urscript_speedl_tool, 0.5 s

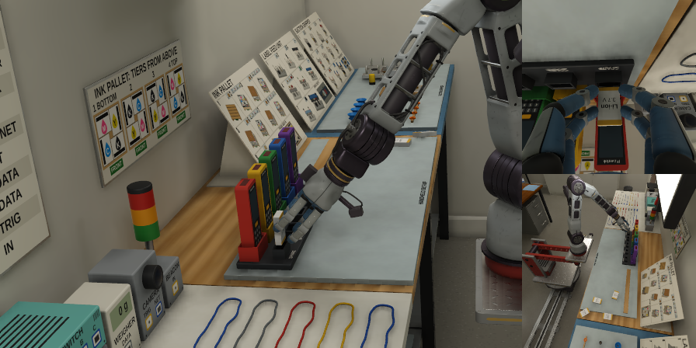R -9 618 1420, -66 73 18, -26 0 -96, 28, tips 18 -22 147, 18 22 146, -18 24 147, -18 -23 147. Base. Camera 1506, -4 33 94, 99 11 0

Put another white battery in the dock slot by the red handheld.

speedl(in_tool([0.017, 0.001, 0.021, 0.00, 0.00, 0.00]), a=5)
rq_move(199)
set_thumb([0.000, 0.000, 0.000])
set_index([0.000, 0.000, 0.000])
set_middle([0.000, -0.002, 0.000])
set_ring([0.000, 0.002, -0.002])
set_base([0.000, 0.000, 0.000])
